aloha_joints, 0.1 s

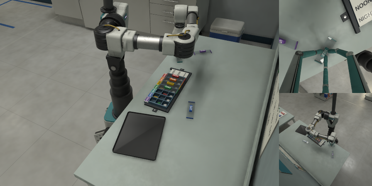R joints 94 6 -89 100 -92 91 80, 385 139 871, 0 0 -100, -97 -23 0, 19, tips 0 -17 199, 14 8 199, -12 8 200. Torso joints 283. Base. Camera 502 -1172 1744, -22 70 -68, 97 24 -7
[1.637, 0.112, -1.562, 1.739, -1.603, 1.582, 1.393, 0.11, 0.000, -0.017, 0.199, 0.014, 0.008, 0.199, -0.012, 0.008, 0.200, 0.283, 0.000, 0.000, 0.000]

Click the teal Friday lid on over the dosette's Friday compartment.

[1.637, 0.113, -1.562, 1.740, -1.603, 1.582, 1.393, 0.01, 0.000, -0.010, 0.198, 0.007, 0.004, 0.198, -0.007, 0.005, 0.198, 0.283, 0.000, 0.000, 0.000]
